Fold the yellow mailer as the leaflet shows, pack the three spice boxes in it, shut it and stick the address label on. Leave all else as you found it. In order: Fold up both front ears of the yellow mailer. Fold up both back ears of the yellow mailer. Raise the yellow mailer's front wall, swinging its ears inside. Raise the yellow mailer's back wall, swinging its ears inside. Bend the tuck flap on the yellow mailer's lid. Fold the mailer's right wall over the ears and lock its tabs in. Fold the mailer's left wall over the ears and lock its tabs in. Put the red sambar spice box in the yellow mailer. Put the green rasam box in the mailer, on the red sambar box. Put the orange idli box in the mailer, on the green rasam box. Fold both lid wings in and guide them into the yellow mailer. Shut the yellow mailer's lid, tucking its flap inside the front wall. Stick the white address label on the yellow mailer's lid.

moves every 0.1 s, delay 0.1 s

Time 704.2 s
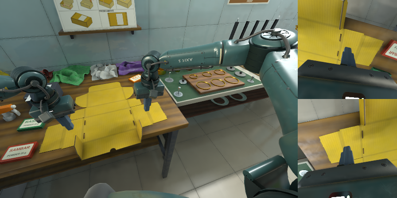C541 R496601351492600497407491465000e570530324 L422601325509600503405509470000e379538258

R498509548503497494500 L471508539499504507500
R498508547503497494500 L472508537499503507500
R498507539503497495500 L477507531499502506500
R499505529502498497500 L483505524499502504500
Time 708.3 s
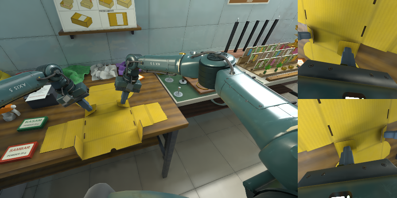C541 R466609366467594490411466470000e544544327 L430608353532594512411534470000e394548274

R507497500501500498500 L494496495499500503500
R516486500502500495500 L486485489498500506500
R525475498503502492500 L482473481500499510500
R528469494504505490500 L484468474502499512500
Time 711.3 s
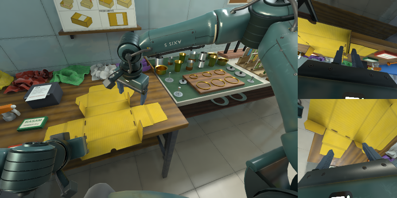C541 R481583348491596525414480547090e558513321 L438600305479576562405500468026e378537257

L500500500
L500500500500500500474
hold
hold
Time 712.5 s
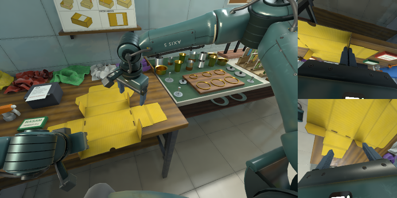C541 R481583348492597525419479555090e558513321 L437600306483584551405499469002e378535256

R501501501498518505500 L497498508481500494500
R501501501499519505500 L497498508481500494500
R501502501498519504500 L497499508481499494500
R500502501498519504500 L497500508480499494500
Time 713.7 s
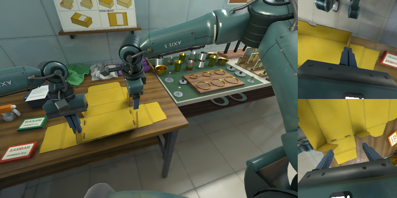C541 R482585349491597524470474592090e558513321 L434598317510595472405501468002e388535268

L497507508482500495500
R500502500 L496508507482500495500
R500510500 L497508507481500496500
R500518500 L497509506483500496500
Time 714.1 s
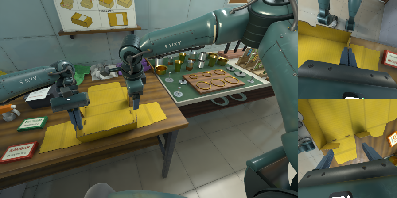C541 R482585349491597524470474592090e558513321 L433600320519583447405501469002e399542277

R500519500e496504502 L499507503489500498500
R500515500 L499505500496500501518
R500507500
hold
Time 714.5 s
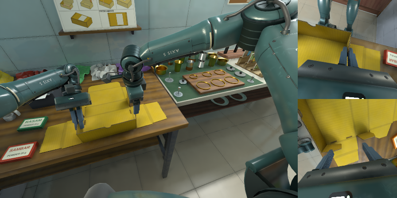C541 R482591349491597524469474592090e557515322 L432602321521574436405501469010e410548283

R500505500
L500500501501500500506
R500505501 L499499504504500501500
R500505502 L497499508507500503500
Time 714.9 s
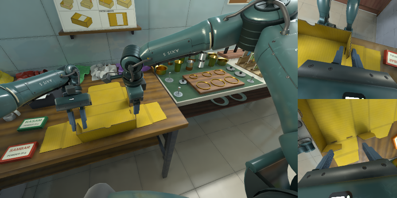C541 R482591349491597524469475592090e557515322 L432602321521575437405500469026e409548283

R500505503 L494499512511500504500
R499506503 L494499515514500504500
L494498517515500505500
R500505502 L494498517515500505500
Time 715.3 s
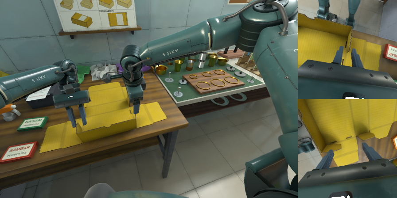C541 R482592350492597523469475592090e556515322 L430601327516586451405500469026e406544281

L493498517515500505500
R500505501 L493498516515500505500
L495498514513500504500
L496498510509500503500
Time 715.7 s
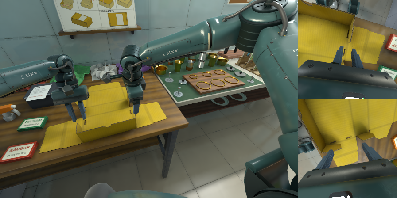C541 R482592350491597523469475592090e556515322 L428600333509595471405500469026e401539279

L497499506505500501500
hold
hold
hold
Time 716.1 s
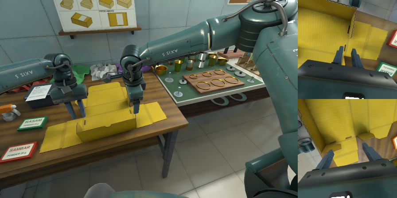C541 R482592350492597523469475592090e556515322 L427600335508597477405500469026e399538277

L496502513502499501500
L491503526503499502500
L489503533504500502500
L489502532504500502500
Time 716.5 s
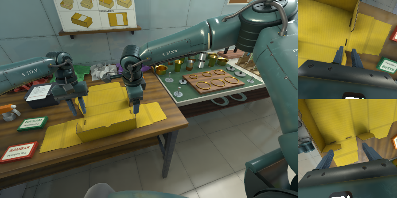C541 R482592350491597523469475592090e556515322 L424601342506598480405500468026e403539280

L491501527504500501500
L493501520503500501500
L496502511
hold
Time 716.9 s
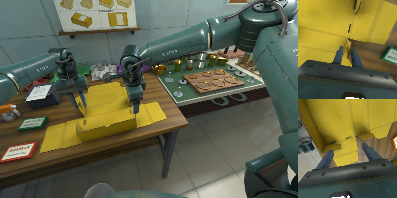C541 R482592350491597523469475592090e556515322 L421601352505599485405500468026e415542285

L499500501
L500500501501500500474
L500500501
hold
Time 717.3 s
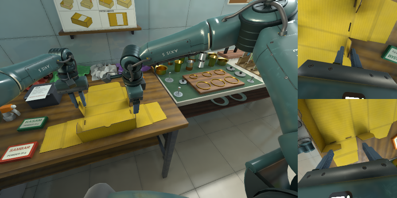C541 R482592350491597523469475592090e556515322 L421601353505599485405500468017e416542286

hold
hold
hold
L498500500500500501500
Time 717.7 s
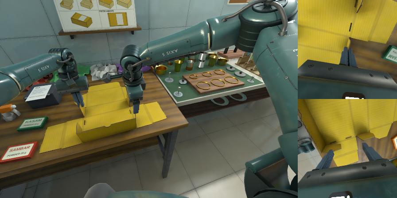C541 R482592350491597523469475592090e556515322 L421601353505599486405501468001e416542286

L499499498505500503500
L500498496510500504500e464483484
L501497495513500504500e462483480
L501497494515500505500e465483478
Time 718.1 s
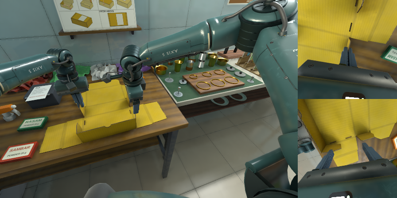C541 R482592350491597523469475592090e556515322 L421600352502600495405500467001e408539283

L502497493518500506500e467484477
L502498492519500507500e470485475
L503499491519501507500
L503500491519501506500
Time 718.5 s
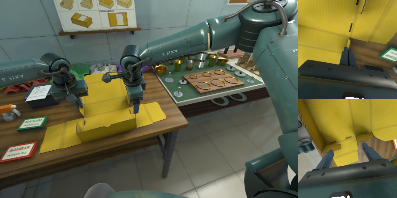C541 R482592350491597523469475592090e556515323 L422599349492598521406500467001e394532273

L503501490519501506500
L503502490518501506500
L503503490517501506500
L503504490517500506500
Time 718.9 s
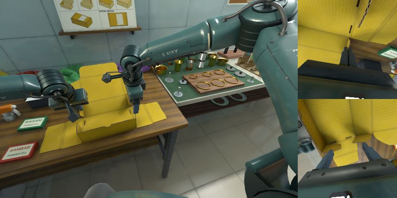C541 R482592350491597523469475592090e556515322 L424598345484586548406500467001e387528265

L503504490517500506500
L504505490517501506500
L504506490517501506500
L504507491518501506500
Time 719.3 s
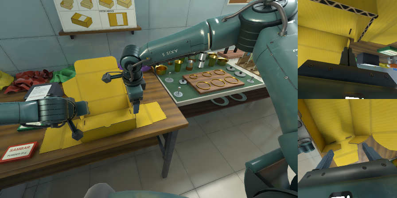C541 R482592350491597523469475592090e556515322 L425598341476568569406500467001e383531262

L504507493516501506500
R500507501498501499500 L503506496509501503500
R499509501495500497500
R498510501491500496500
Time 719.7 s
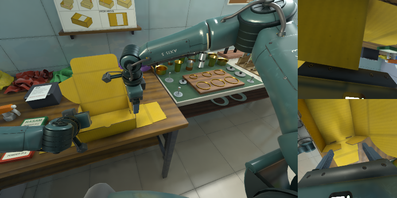C541 R482592350493598521470478593090e556516323 L426599339472551581406500467001e382538262

R497511501489500496500
R497511501490500497500
R498510500492500498500 L502504500500501500518
R499509500496500499500
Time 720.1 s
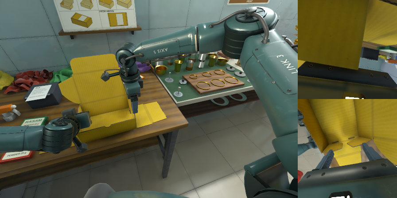C541 R481594350498600506468493595090e551520324 L425599339472551581406500467001e382538262

hold
hold
L499501501499500500504
R502510496497499498500
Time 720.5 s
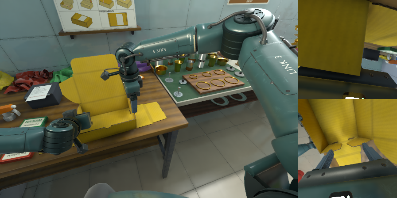C541 R480594351497600506468494595090e551521325 L426600338472551581405500468023e382538262

R502510495497499498492
R503511494496500498500 L500503499496500498500
R503511495496500498490 L501506496492500497500
R503511495495500498500 L502509494487500496500
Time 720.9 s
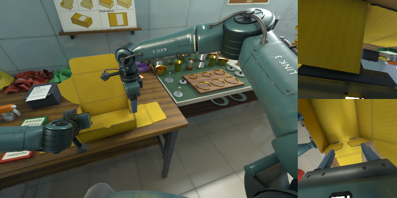C541 R481594349498600504468495595078e551521325 L426601338473555579405500468023e382538262

R503511495495500498493 L503511492484500495500
R503512495494500497500 L503511491483499494500
R502511496494500497493 L503511491483499494500
L503510492485500495500
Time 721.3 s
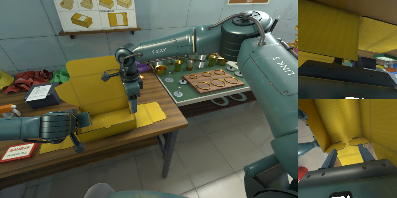C541 R481595348500600499468501595063e550522325 L427605334478573565406500467023e382535262

L503507494489501496500
L502504497494500498500
hold
R501509499498499499500
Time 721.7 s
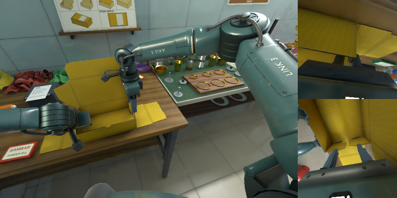C541 R481595348500600497468503595060e550522325 L429607332481582554405500467023e383533262

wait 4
L499501501
L499502501
hold
hold
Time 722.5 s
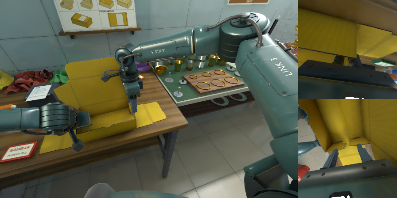C541 R481595348500600497468503595060e550522325 L428607332481582554405500467023e383533262

hold
R501510501501500500497 L499501500
R500510502502500500500 L499501499500499500476
R500509501501500500500
hold
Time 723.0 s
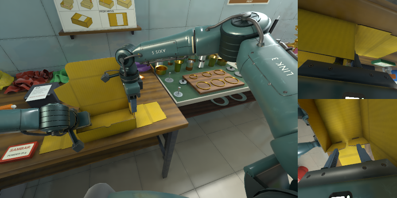C541 R481595348500600499468500595056e550522325 L428607332481582554406500467015e382533262

R501509500
hold
hold
R501507500
R501497500500500499500
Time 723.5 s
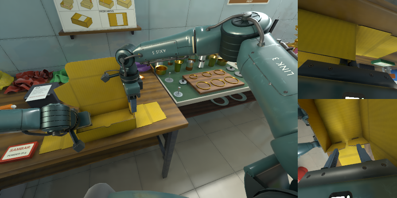C541 R481595348499600500468500595056e550522325 L428607332480582554406499466002e383533262

R500484500
R495466501503500501500
R489455501507500502493e499474491
R483452501512500504500e497469488
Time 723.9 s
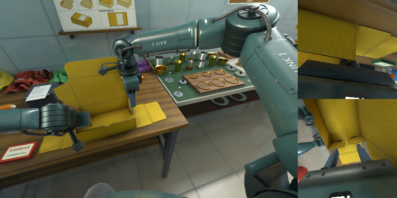C541 R480586348498600503468497595056e551519324 L428607331481582554406500467002e383533262

R478453501515499505500
R476454501516500505500
R475454501516500505500
R475453502516500506500
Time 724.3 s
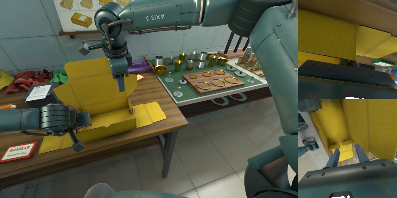C541 R471566348492597524469475592050e548506318 L428607331480582554406500467002e383533262

R475454503516499506500
R476461511514500505500
R477472520511500504500
R481498527506500502500
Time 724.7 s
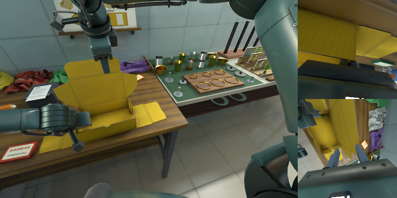C541 R460547352485588544471453584050e543498313 L428607331480582554406500467002e383533262

R487522528502499501460
R493526519500500500460
R498515507501500500460e497504502
R500505499501500500464e501498499
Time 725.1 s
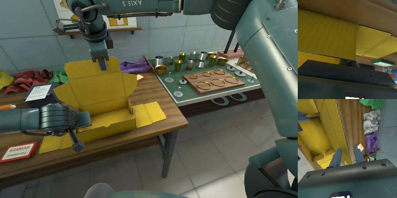C541 R455553360484587547471450582032e537503315 L428607331480582554406500466002e383533261

R501503498e502498499
R501503498
R501503499
hold
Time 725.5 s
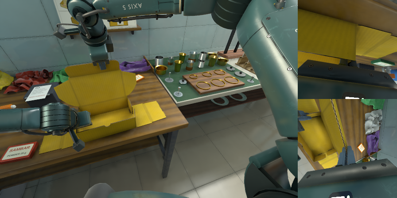C541 R456555359484587546471451582003e537502314 L428607332480582554406500466002e383533262

hold
hold
R498502510507501503500
R495507518514501506500
